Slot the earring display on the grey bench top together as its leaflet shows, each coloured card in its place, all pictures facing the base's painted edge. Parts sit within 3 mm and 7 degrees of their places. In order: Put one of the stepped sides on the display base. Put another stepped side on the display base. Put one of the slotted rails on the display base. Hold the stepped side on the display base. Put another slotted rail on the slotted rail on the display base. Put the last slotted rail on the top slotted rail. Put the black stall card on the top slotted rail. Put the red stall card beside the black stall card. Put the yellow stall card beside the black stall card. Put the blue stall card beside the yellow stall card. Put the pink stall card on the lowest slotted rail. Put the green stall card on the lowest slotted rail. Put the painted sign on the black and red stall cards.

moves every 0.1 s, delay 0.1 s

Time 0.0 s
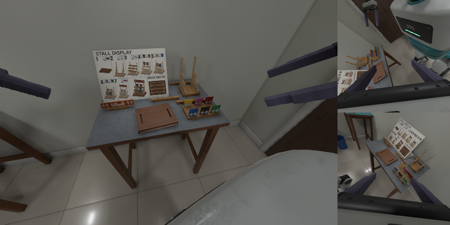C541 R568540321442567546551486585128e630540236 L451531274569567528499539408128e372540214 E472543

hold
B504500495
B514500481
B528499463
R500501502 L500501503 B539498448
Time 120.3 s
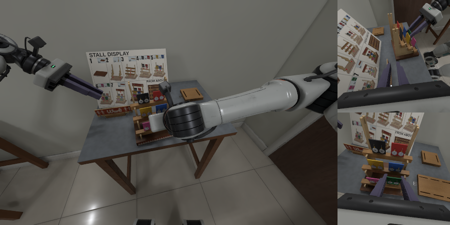C543 R493587334480570569596499529047e581529299 L427569351569570515521500402020e376549271 E501544

hold
R500501500
hold
hold
R500502500501500501500
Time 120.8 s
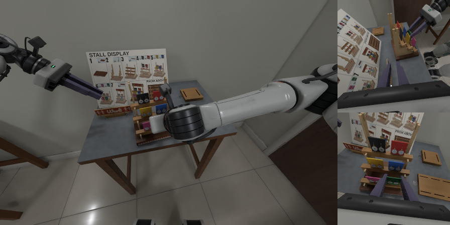C543 R494589334480570569596499529047e581530299 L427569351569570515521500402020e376549271 E501544

R500505500502500501500
R500505500
R500503501501500500510
R500502501500500500506
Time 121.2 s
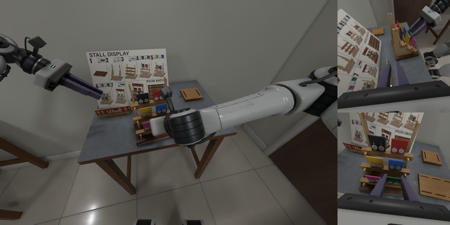C543 R494590334479568570596500529047e581532299 L427569351569570515521500402020e376549271 E501544

hold
hold
hold
hold
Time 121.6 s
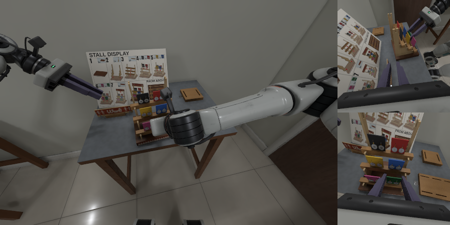C543 R494591334479569570596500529053e581532299 L427569351569570515521500402020e376549271 E501544

hold
hold
R501492497 L500495501
R502483494 L500493503
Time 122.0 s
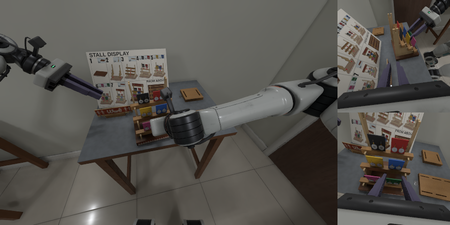C543 R494591334479569570596500529053e581532299 L427569351569570515521500402020e376549271 E501544

R502478492e501483498 L500502507
R503476491 L499516512
R506473492 L499530517
R512472494 L499539520
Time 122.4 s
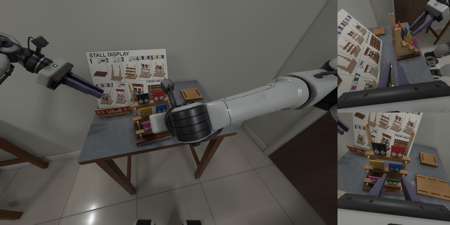C543 R495582331479568570596500529053e582526299 L427571354570570515521500402020e378549273 E501544

R524479503 L500538517
R535489512 L500532512
R543497518e547501476 L500523507
R546501522 L500515503
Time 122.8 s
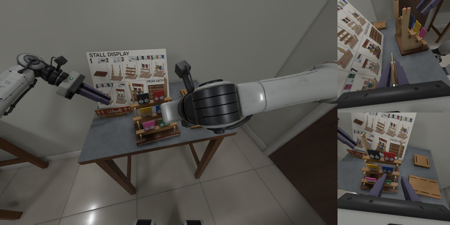C543 R507573333479569570596500529053e599523290 L427588361570570514521500402020e383554278 E501544

R547502523 L499508500
R547504522
R542505519
R536507515e524507475
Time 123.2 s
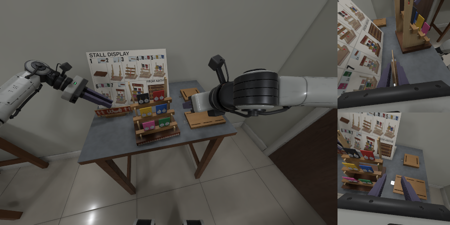C543 R527574343479569570596500529053e616527277 L426591361570570515521500402020e383555277 E501544

R526506510e517503481
R516504506
R507502502
R502501501
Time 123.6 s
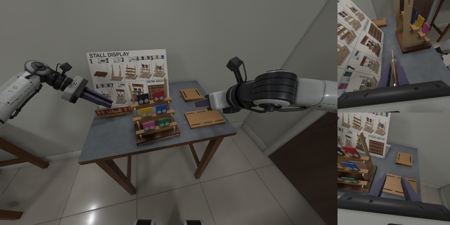C543 R537577346479569570596500529053e621529271 L426591362569570515521500402020e383555277 E501544

R500500500
hold
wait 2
L500508501
L500517501
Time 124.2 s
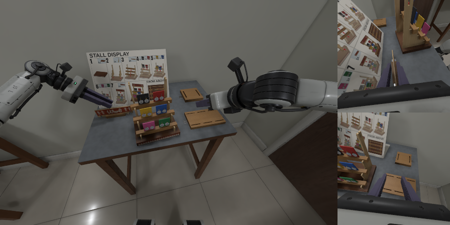C543 R537577346479569570596500529053e621529271 L426591361569570515521500402020e383555277 E501544

L501522500
L501521500
L500516500
L499511500
